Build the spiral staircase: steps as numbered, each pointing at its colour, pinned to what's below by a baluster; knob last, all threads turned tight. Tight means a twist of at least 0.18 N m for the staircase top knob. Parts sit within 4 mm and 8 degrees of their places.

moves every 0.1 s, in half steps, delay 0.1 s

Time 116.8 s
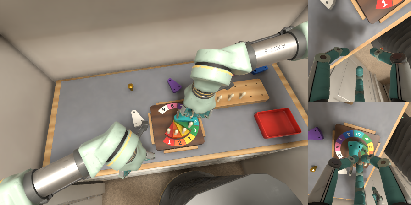C564 R523630304500600500486500401007t500489646i510506646m490506646e592556305 L473642268501600500600499501055t500535647i530482646m469482646e417573226

R507498501 L506496499
L507496501
R506498499
hold
hold
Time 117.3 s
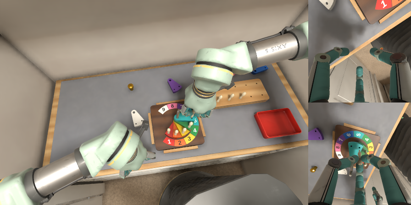C564 R524630304500600500486500401007t500489646i510506646m490506646e592556305 L473642268501600500600499502055t500535647i530482646m469482646e417572227

hold
R504498500501500502500
R507500501499500503500
R510504502497500503500
R511506504495500504500
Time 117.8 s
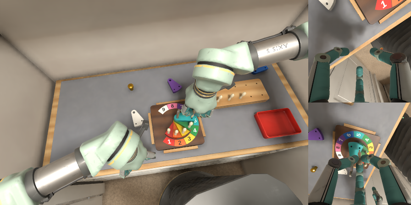C564 R524630304500600500486500401007t500489646i510506646m490506646e593556305 L473642268501600500600499502055t500535647i530482646m469482646e417572227

R511506504495500504500
R508508503
R504508500
R504510498
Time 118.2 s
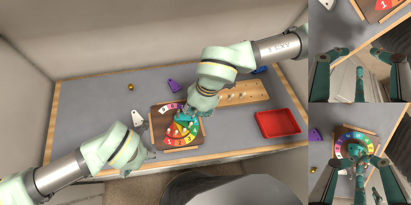C564 R525632305498600497486497401007t500489646i510506646m490506646e596558306 L473642268501600500600499501055t500535647i530482646m469482646e417572227

R503512497
R502512495
R502512495
R502512495
